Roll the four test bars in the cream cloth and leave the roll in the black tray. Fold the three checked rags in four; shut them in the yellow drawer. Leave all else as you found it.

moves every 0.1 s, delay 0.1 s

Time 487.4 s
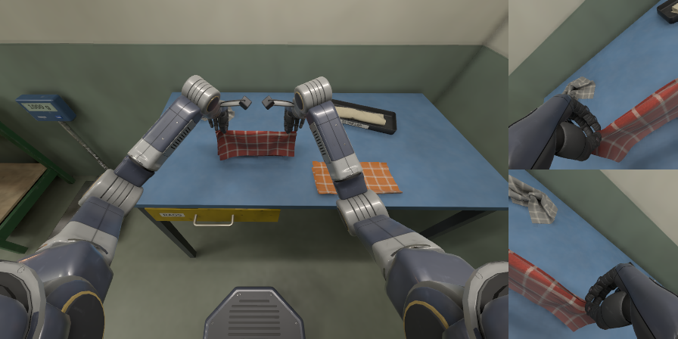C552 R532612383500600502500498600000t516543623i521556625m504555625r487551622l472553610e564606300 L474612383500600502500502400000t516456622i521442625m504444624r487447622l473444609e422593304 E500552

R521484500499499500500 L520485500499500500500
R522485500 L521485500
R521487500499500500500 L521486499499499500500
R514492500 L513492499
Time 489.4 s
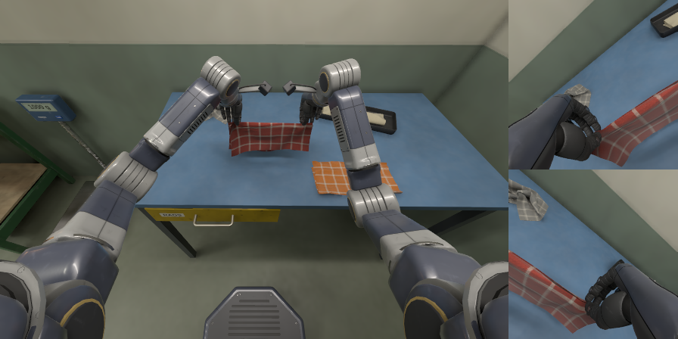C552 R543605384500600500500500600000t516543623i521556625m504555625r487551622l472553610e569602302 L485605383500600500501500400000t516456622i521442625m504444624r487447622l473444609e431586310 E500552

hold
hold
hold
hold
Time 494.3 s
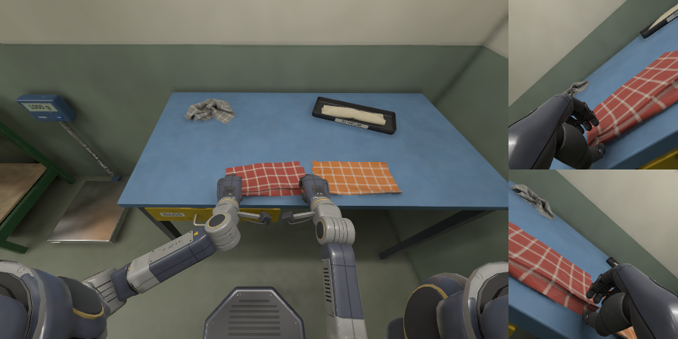C552 R543643339500589545500455589020t515529625i521564626m504564625r487565622l473564609e541628218 L486644339500590544501544410031t515475624i521430625m504430625r487430622l472429609e415624259 E500552

Rt500498500i500501500m500501501r500502500l499504500 Lt500502500i500498500m500498500r500497500l500497500
R500497499498500500500t500496500i500504500m500504501r500504500l499505500 L500496499498500500500l500498500
R500494498496500500500t500498500i500502500m500502500r500502500l500502500 L500493498496500500500t500504500i500497500m500497500r500497500l500497500
R501491498495500500500t500494500i500506500m500506500r500506500l500506500 L500490497496500500500m500497500r500498500
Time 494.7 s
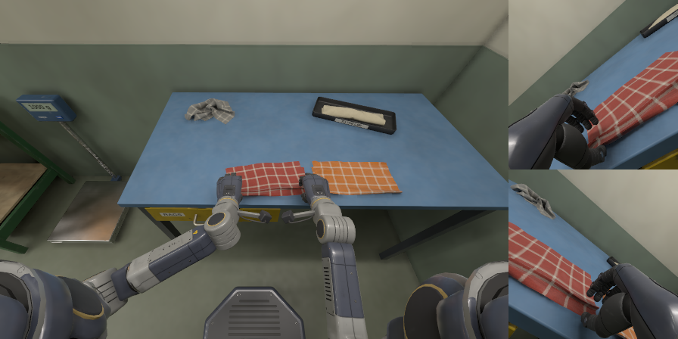C552 R543642339500590544500456590026t515526625i521567626m504568626r487568622l472570609e541628218 L485643339500591542501542409035t515478624i521428625m504428625r487427622l472425609e416624259 E500552

R500489498494500500500t500498500i500502500m500501500r500502500l500501500 L500488498496500500500t500504500i500497500m500497500r500497500l500497500
R500487499494500500500t500492500i500508500m500507500r500508500l500507500 L500487499495500500500i500497500m500497500r500497500l500497500
R500487500495500500500t500498500i499501500m500501500r500501500l500501500 L501486500495500500500t500503500i500497500m500497500r500497500l500497500
R500484505494500500500t500494500i499506500m500506500r500505499l500506500 L500484505495500500500
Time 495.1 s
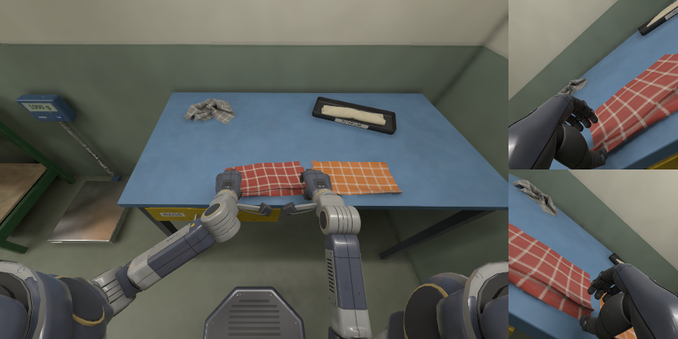C552 R543638339500593536500464593038t515521625i521573626m504573626r487574622l473576609e544630224 L485638338500594535501535406043t515482624i521424625m504424625r487424622l472422609e419626260 E500552

R501481512493500500500t500499500i500501500m500501500r500501499l500501500 L498482512494500501500t500502500i500498500m500498500r500498500l500498500
R502479522493499500500t500496500i500505500m500505500r500505500l500505500 L497479522493500501500
R502478530492499500500t501498500i500501500m500501500r500502500l500501500 L498477531492500500500t500502500i500498500m500498500r500498500l500498500
R502477534492500500500t501496500i500503500m500504500r500503500l500503500 L498476535493500499500
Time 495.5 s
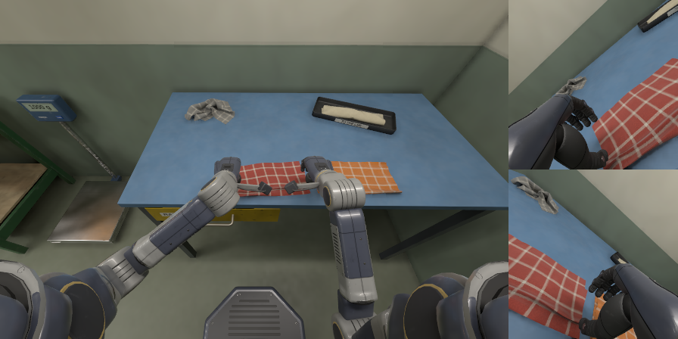C552 R543629346500597526499474597045t514517625i521577626m504577626r487577622l473579609e556633243 L485630345499597525501525403047t515484624i521422625m504422625r487422622l472420609e423624271 E500552

R503477535493500500500l500502500 L498478535493500499500e500472544
R503479534495500500500 L498481534495500500500
R502482533497500500500 L499482533497500500500
R503485534497500500500 L500485534497500499500
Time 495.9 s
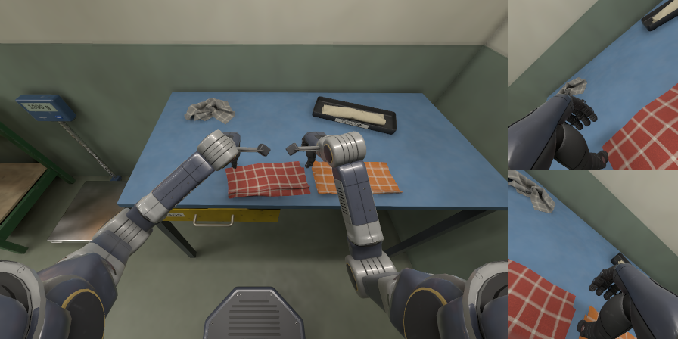C552 R544621361500599516499484599050t515514625i521579626m504580626r487579621l473582609e569626271 L484621360499599516500516401050t515485624i521421625m504421625r487420622l472418609e424612289 E500552

R504487536497500500500 L500487536498500500500
R504489539498500500500 L499489538498500500500
R504491538498500500500e505475530 L499491538498500500500e508476521
R502494524 L499494524
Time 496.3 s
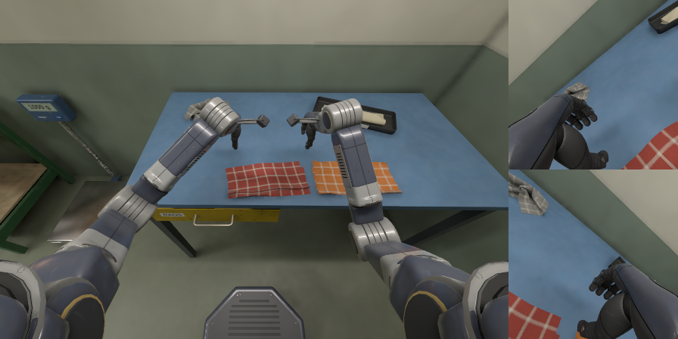C552 R546616378500599511499489599050t515514625i521579626m504580626r487579621l473582609e572616287 L484616377500599511500511401050t515485624i521421625m504421625r487420622l472418609e428603300 E500552

R501497507
hold
L499499497
hold
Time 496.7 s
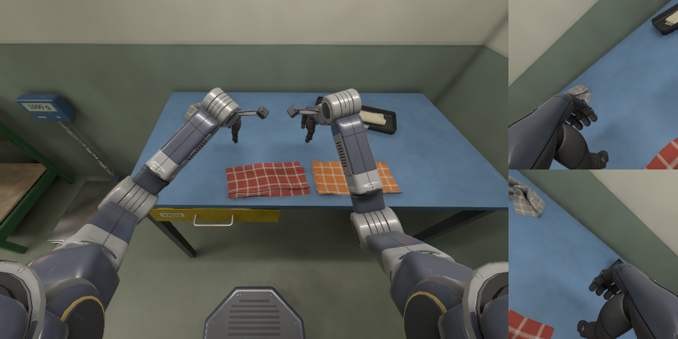C552 R547615382500599510499490599050t515514625i521579626m504580626r487579621l473582609e573612292 L484615381500599511500511401050t515485624i521421625m504421625r487420622l472418609e429599303 E500552

B504504500
B513511500
B523520500
B531527501
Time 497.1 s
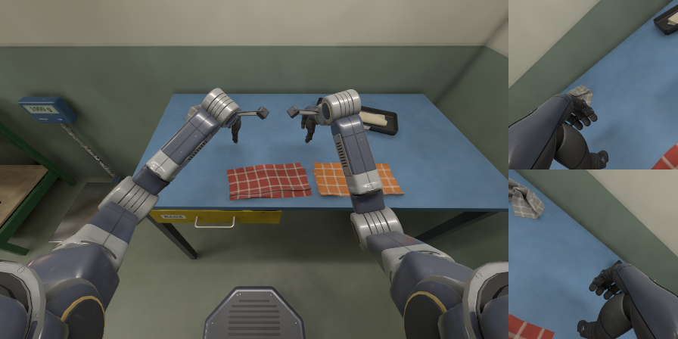C552 R546614382500599511499489599050t515514625i521579626m504580626r487579621l473582609e572612293 L483614382499599511500511401050t515485624i521421625m504421625r487420622l472418609e428599303 E500552

L495502503499500499500 B537533501
R497499500500500500500 B543538501
B546540501
B546541501
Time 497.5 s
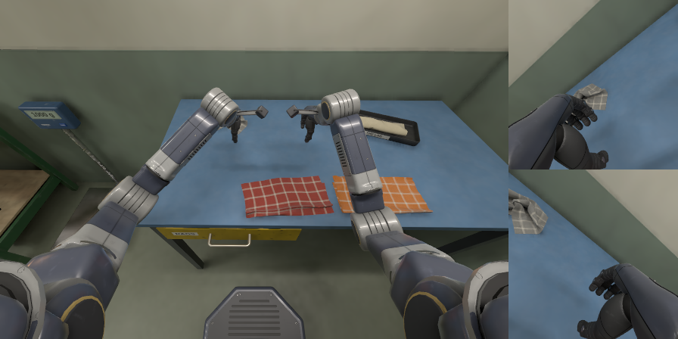C552 R546615382500599510499490599050t515514625i521579626m504580626r487579621l473582609e575612290 L484615382500599510501510401050t515485624i521421625m504421625r487420622l472418609e431599301 E500552

L501499498 B545540501
B542537500
B536532500
B529526501
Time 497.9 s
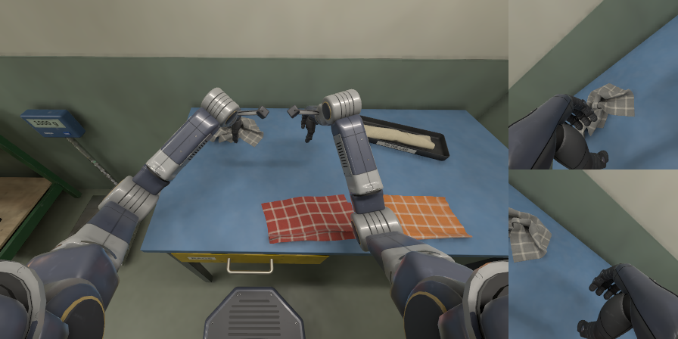C552 R547615381500599510499490599050t515514625i521579626m504580626r487579621l473582609e575612289 L484615381500599510500510401050t515485624i521421625m504421625r487420622l472418609e431599300 E500552

B522519501
B513510500
hold
L503498497
